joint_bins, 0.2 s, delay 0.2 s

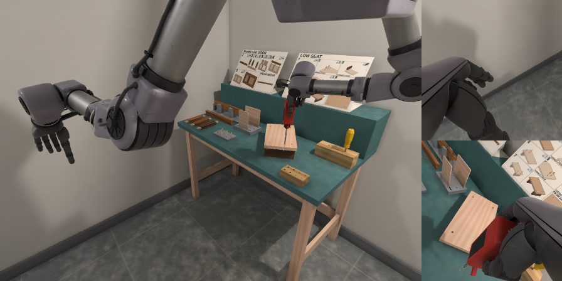R joints -33 14 119 -23 -72 82, 271 -404 306, 8 6 -99, 41 -91 -2, 36, tips 7 20 123, 22 69 125, 5 73 125, -12 43 56, -28 40 51. L joints 21 20 75 22 -60 -6, 593 425 335, 0 0 -100, -100 0 0, 96, tips 15 12 123, 26 -105 124, 5 -106 125, -16 -106 122, -40 -102 103. Torso joints 795. Base. Camera -154 489 669, 65 -60 -47, -70 -72 -4

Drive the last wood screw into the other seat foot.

153 136 110 140 124 122 55 128 128 128 128 128 128 128 128 128 128 128 128 128 128 128 128 128 128 128 128 128 255 128 128 128 128 128 128 128 128 128 128 128 128 128 128 128 128 128 128 128
